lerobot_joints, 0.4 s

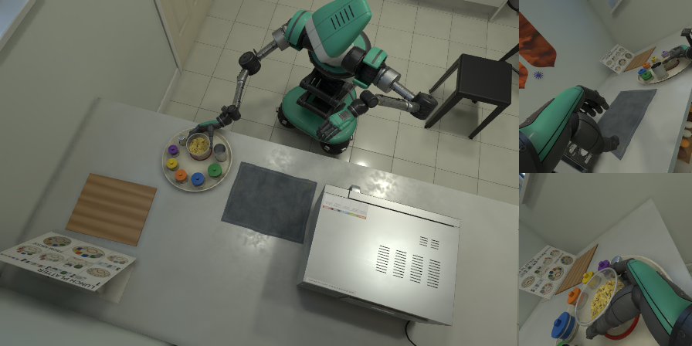R joints 86 30 -53 68 -11 -52 156, 887 -266 63, 94 28 -20, 27 -96 -5, 96, tips 14 -13 123, 21 106 124, 4 103 126, -13 101 122, -28 101 104. L joints 139 77 -82 121 83 -56 30, 591 214 236, 43 -18 -88, -82 32 -47, 52, tips 15 -13 124, 21 -80 125, 4 -81 126, -13 -81 121, -27 -83 109. Torso joints 52. Base. Camera 1306 390 1522, -29 -21 -93, -58 81 0
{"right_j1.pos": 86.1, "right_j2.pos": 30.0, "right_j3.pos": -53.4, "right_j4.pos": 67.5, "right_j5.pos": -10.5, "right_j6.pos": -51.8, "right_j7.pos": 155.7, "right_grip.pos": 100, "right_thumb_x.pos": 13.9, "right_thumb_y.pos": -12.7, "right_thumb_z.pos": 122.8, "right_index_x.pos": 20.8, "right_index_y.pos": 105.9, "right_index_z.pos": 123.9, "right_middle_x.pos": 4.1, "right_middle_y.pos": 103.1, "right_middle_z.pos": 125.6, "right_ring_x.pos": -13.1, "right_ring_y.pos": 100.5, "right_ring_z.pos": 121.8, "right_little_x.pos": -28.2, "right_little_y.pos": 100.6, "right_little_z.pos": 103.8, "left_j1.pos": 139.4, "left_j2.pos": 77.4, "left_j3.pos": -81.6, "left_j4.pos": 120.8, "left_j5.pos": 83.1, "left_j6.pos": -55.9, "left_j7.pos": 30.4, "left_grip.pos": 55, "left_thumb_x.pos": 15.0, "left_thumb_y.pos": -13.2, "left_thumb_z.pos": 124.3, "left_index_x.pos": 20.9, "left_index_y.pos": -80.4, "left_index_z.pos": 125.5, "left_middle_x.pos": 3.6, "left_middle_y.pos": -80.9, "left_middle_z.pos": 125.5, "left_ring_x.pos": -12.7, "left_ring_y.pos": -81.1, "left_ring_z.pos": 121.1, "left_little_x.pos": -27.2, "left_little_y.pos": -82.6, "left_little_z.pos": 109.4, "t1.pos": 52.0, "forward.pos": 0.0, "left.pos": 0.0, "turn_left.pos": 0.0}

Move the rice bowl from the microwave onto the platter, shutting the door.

{"right_j1.pos": 83.8, "right_j2.pos": 28.5, "right_j3.pos": -50.7, "right_j4.pos": 66.4, "right_j5.pos": -13.3, "right_j6.pos": -50.6, "right_j7.pos": 155.5, "right_grip.pos": 91, "right_thumb_x.pos": 16.5, "right_thumb_y.pos": 28.9, "right_thumb_z.pos": 126.7, "right_index_x.pos": 20.0, "right_index_y.pos": 77.6, "right_index_z.pos": 127.8, "right_middle_x.pos": 4.6, "right_middle_y.pos": 91.2, "right_middle_z.pos": 126.0, "right_ring_x.pos": -13.1, "right_ring_y.pos": 91.6, "right_ring_z.pos": 123.8, "right_little_x.pos": -28.1, "right_little_y.pos": 100.6, "right_little_z.pos": 103.8, "left_j1.pos": 139.4, "left_j2.pos": 77.3, "left_j3.pos": -81.7, "left_j4.pos": 120.8, "left_j5.pos": 83.0, "left_j6.pos": -55.8, "left_j7.pos": 30.4, "left_grip.pos": 55, "left_thumb_x.pos": 14.8, "left_thumb_y.pos": -12.4, "left_thumb_z.pos": 124.5, "left_index_x.pos": 20.9, "left_index_y.pos": -80.5, "left_index_z.pos": 125.4, "left_middle_x.pos": 3.6, "left_middle_y.pos": -81.3, "left_middle_z.pos": 125.4, "left_ring_x.pos": -12.6, "left_ring_y.pos": -81.3, "left_ring_z.pos": 121.1, "left_little_x.pos": -27.1, "left_little_y.pos": -82.5, "left_little_z.pos": 109.4, "t1.pos": 52.3, "forward.pos": -0.1, "left.pos": 0.0, "turn_left.pos": 0.0}
